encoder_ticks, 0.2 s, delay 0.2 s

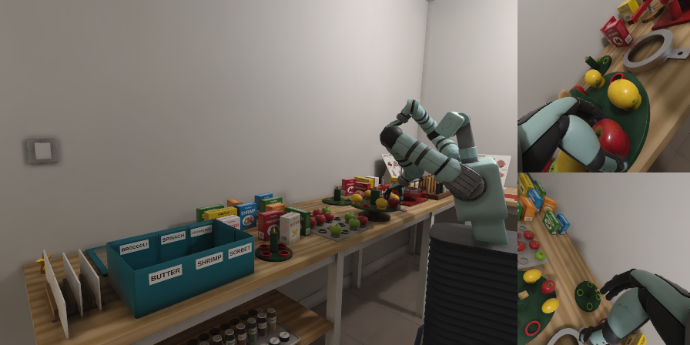R joints 136 80 -68 108 143 -123 103, 452 -199 413, 0 0 -100, 100 0 0, 55, tips 13 5 104, 18 73 105, 3 73 105. L joints 135 32 -102 127 85 -74 134, 385 -64 106, 0 0 -100, -93 38 0, 58, tips 12 -4 105, 18 -75 106, 3 -74 106. Torso joints 155. Base. Camera 103 1594 479, 56 -82 -15, -83 -56 1
3598,2962,1279,3274,3677,645,3216,55,13,5,104,18,73,105,3,73,105,3590,2410,892,3498,3015,1208,3576,58,12,-4,105,18,-75,106,3,-74,106,155,0,0,2048

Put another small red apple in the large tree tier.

3598,2960,1278,3273,3677,644,3217,56,13,5,104,18,73,105,3,73,105,3605,2498,915,3517,3055,1238,3462,63,12,-1,105,18,-77,106,3,-77,106,155,0,0,2048
